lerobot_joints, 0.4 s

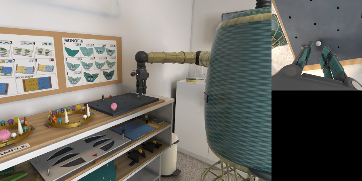R joints 141 89 41 124 91 91 2, 527 -499 899, 0 0 -100, 53 -84 0, 33. Torso joints 566. Base. Camera 332 661 1162, 19 -96 -21, -98 -20 0
{"j1.pos": 140.6, "j2.pos": 89.4, "j3.pos": 41.2, "j4.pos": 124.3, "j5.pos": 91.3, "j6.pos": 91.0, "j7.pos": 2.3, "grip.pos": 30, "t1.pos": 565.8, "forward.pos": 0.0, "left.pos": 0.0, "turn_left.pos": 0.0}

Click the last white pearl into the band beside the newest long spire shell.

{"j1.pos": 139.7, "j2.pos": 89.2, "j3.pos": 40.3, "j4.pos": 124.2, "j5.pos": 90.3, "j6.pos": 89.5, "j7.pos": 2.4, "grip.pos": 30, "t1.pos": 565.8, "forward.pos": 0.0, "left.pos": 0.2, "turn_left.pos": 0.0}
